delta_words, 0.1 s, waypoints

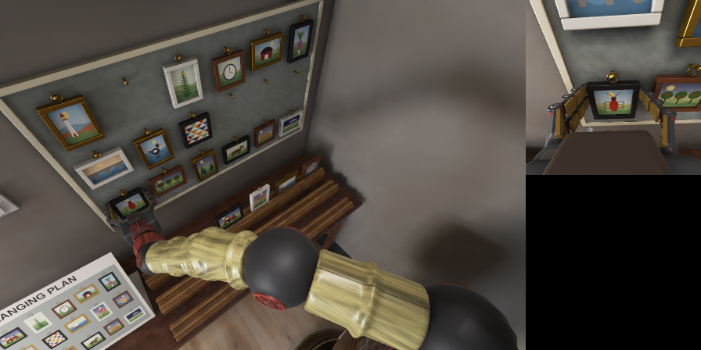R -423 721 468, -58 26 77, 80 -1 60, 100. Base. Camera 1037, 1 78 63, 100 -1 0

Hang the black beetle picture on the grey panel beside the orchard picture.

R right 0 tipnear 1 open 12 B500499500
